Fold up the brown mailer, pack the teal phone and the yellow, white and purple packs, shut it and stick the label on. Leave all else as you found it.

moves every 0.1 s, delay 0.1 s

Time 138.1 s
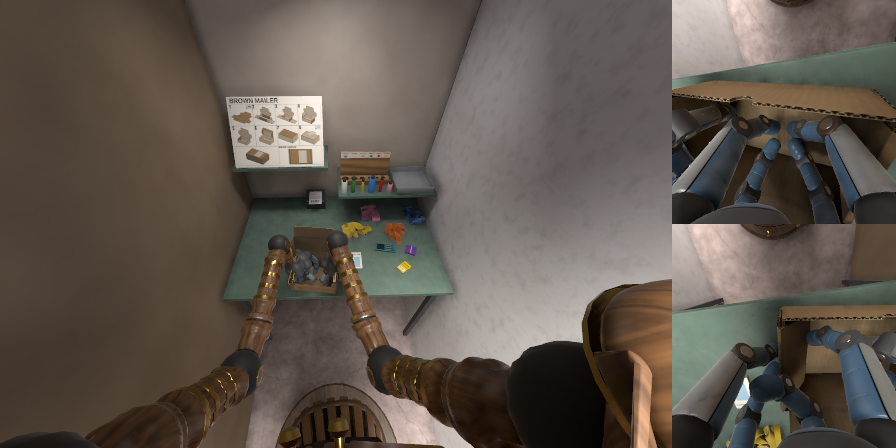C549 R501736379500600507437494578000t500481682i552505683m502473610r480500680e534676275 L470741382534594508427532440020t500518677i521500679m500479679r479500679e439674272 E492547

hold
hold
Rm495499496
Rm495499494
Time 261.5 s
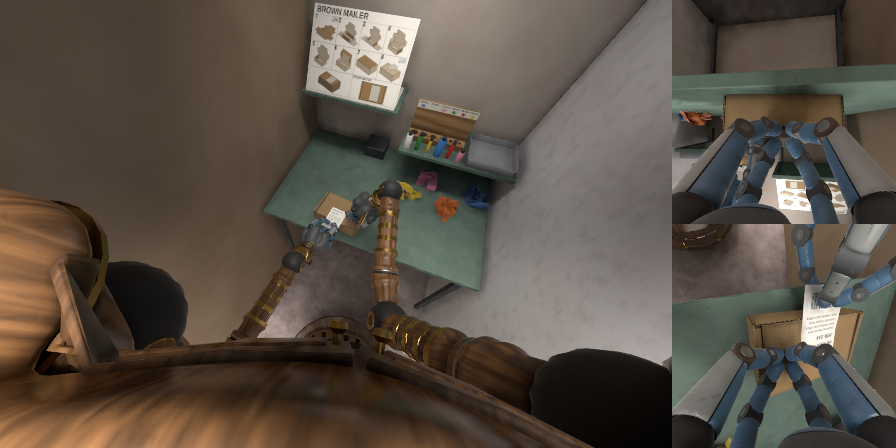C561 R521720381463591521478470593010t500486678i516500679m500516679r486500678e536669263 L493723369542547577422562505013t500516679i517500679m500483679r483500679e419671222 E510560

Rt500494503 Lt500495500i495500500m500505500r506500500
Rt500493503 Lt500497500i494500500m500506500r503500500
Rr495499502 Lt500501499i494500499m500501499r500500499
Rt500493504 Lt500497498i495501497m500505497r505500497
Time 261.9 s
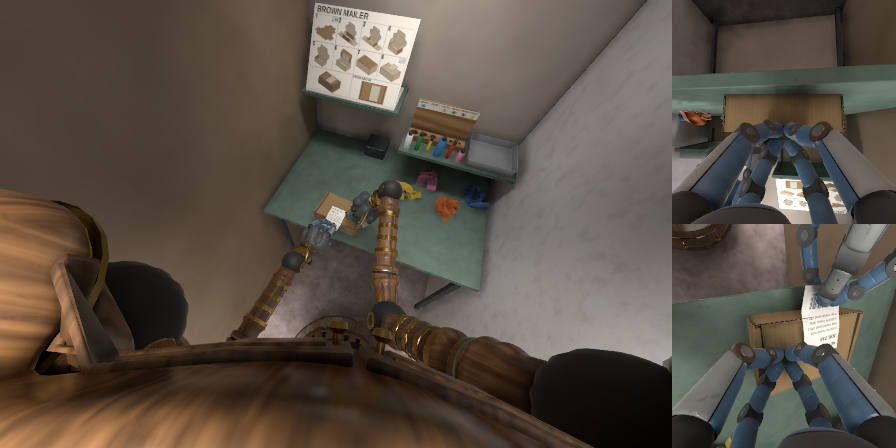C561 R521720381463591521478470593010t500486678i516500679m500516679r486500678e536669264 L493723369543547577422562505007t500513680i513499681m500487680r487500680e419671222 E510560

Rt500493504 Lt500493497i492501495m501509495r510500495
Rr495499503 Lt500492497i491501494m501510495r511500495
Rt500492504
Rr495499503 Lt500493496
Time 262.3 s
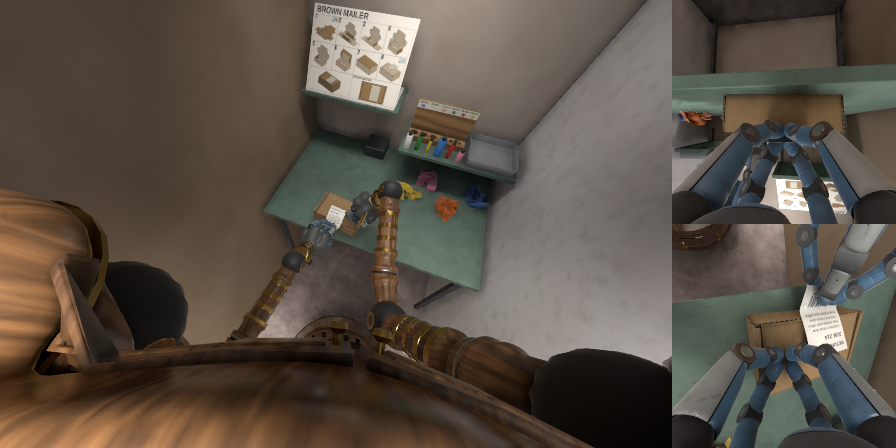C561 R521720381463591521478470593011t500486678i516500679m500516679r485500678e536669264 L493723369542547577422562505005t500512679i512499680m500488679r489500679e419671222 E510560

Rt500492504
hold
Rt500492504 Lm499509495
Rt500491504r494500502 Lr510501495
